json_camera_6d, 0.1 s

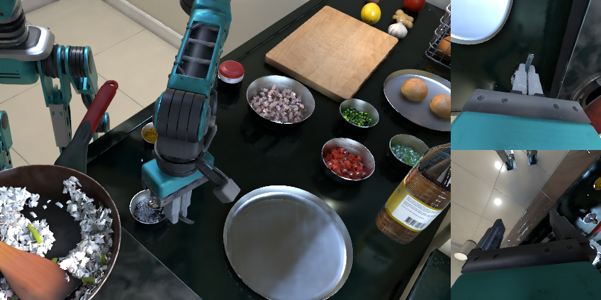R -473 -239 616, -11 63 76, 99 1 14, 94. L -82 99 675, -13 69 72, -75 41 -52, 6. Camera 687, 11 -63 -76
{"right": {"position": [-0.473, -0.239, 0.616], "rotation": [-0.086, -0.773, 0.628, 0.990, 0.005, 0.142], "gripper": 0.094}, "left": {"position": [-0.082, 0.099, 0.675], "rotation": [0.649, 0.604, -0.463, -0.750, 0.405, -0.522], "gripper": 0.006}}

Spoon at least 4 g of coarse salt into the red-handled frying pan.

{"right": {"position": [-0.472, -0.239, 0.616], "rotation": [-0.086, -0.772, 0.629, 0.990, 0.006, 0.143], "gripper": 0.094}, "left": {"position": [-0.082, 0.084, 0.665], "rotation": [0.636, 0.455, -0.623, -0.771, 0.357, -0.527], "gripper": 0.004}}
